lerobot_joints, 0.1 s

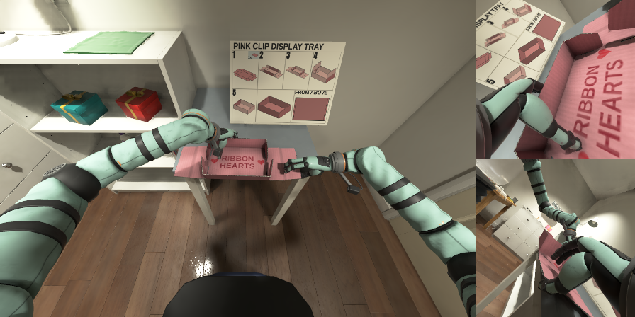R joints 30 54 -18 97 145 -71 -56, 479 -182 817, 7 60 -80, 9 79 61, 43, tips 13 11 105, 18 66 105, 3 67 105. L joints 70 40 -54 94 72 -69 44, 593 36 812, 4 -4 -100, -77 64 -6, 81, tips 13 12 102, 18 -81 106, 3 -90 105. Torso joints 161. Base. Head 0 39. Camera 198 -1 1265, 61 0 -79, 0 -100 0
{"right_j1.pos": 29.7, "right_j2.pos": 54.2, "right_j3.pos": -18.2, "right_j4.pos": 97.3, "right_j5.pos": 145.0, "right_j6.pos": -71.3, "right_j7.pos": -56.3, "right_grip.pos": 53, "right_thumb_x.pos": 13.0, "right_thumb_y.pos": 11.3, "right_thumb_z.pos": 104.5, "right_index_x.pos": 17.8, "right_index_y.pos": 66.4, "right_index_z.pos": 105.2, "right_middle_x.pos": 3.4, "right_middle_y.pos": 66.8, "right_middle_z.pos": 104.9, "left_j1.pos": 70.4, "left_j2.pos": 40.3, "left_j3.pos": -53.9, "left_j4.pos": 93.8, "left_j5.pos": 71.5, "left_j6.pos": -69.4, "left_j7.pos": 44.1, "left_grip.pos": 100, "left_thumb_x.pos": 13.0, "left_thumb_y.pos": 11.9, "left_thumb_z.pos": 102.3, "left_index_x.pos": 17.6, "left_index_y.pos": -80.6, "left_index_z.pos": 106.4, "left_middle_x.pos": 3.5, "left_middle_y.pos": -89.5, "left_middle_z.pos": 105.5, "t1.pos": 160.8, "forward.pos": 0.0, "left.pos": 0.0, "turn_left.pos": 0.0, "pan.pos": 0.1, "tilt.pos": 39.0}

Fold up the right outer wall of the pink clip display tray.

{"right_j1.pos": 31.8, "right_j2.pos": 56.0, "right_j3.pos": -17.9, "right_j4.pos": 100.3, "right_j5.pos": 144.6, "right_j6.pos": -69.7, "right_j7.pos": -52.3, "right_grip.pos": 52, "right_thumb_x.pos": 13.0, "right_thumb_y.pos": 12.3, "right_thumb_z.pos": 104.5, "right_index_x.pos": 17.8, "right_index_y.pos": 66.2, "right_index_z.pos": 105.4, "right_middle_x.pos": 3.4, "right_middle_y.pos": 66.2, "right_middle_z.pos": 104.6, "left_j1.pos": 68.9, "left_j2.pos": 40.4, "left_j3.pos": -53.6, "left_j4.pos": 94.3, "left_j5.pos": 69.1, "left_j6.pos": -67.1, "left_j7.pos": 43.2, "left_grip.pos": 85, "left_thumb_x.pos": 13.1, "left_thumb_y.pos": 6.4, "left_thumb_z.pos": 103.6, "left_index_x.pos": 17.8, "left_index_y.pos": -77.8, "left_index_z.pos": 106.3, "left_middle_x.pos": 3.5, "left_middle_y.pos": -89.8, "left_middle_z.pos": 105.4, "t1.pos": 160.3, "forward.pos": -0.2, "left.pos": 0.0, "turn_left.pos": 0.0, "pan.pos": 0.0, "tilt.pos": 39.0}
